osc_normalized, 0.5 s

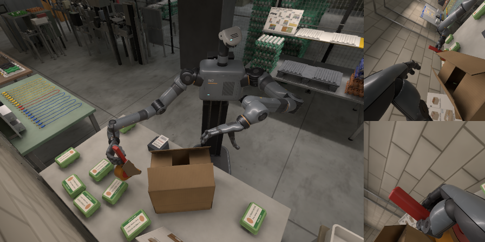R 614 -552 318, 48 87 3, 87 -48 -7, 16, tips 16 30 123, 25 63 124, 6 63 124, -14 62 121. L 643 -40 486, 46 -23 -86, 1 97 -25, 96, tips 17 37 106, 32 -130 106, 6 -131 108, -21 -131 104. Base. Camera 1197 -137 1154, -73 -9 -68, -9 100 -4

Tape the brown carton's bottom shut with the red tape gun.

[0.121, -0.124, -0.003, 0.311, 0.277, -0.250, 0.97, 0.008, 0.003, 0.001, 0.000, 0.000, 0.000, 0.000, 0.003, 0.007, 0.000, 0.000, 0.000, -0.022, -0.328, -0.166, -0.014, -0.264, -0.472, -1.00, 0.000, 0.000, 0.000, 0.000, 0.000, 0.000, 0.000, 0.000, 0.000, 0.000, 0.000, 0.000, 0.000, 0.000, 0.000]
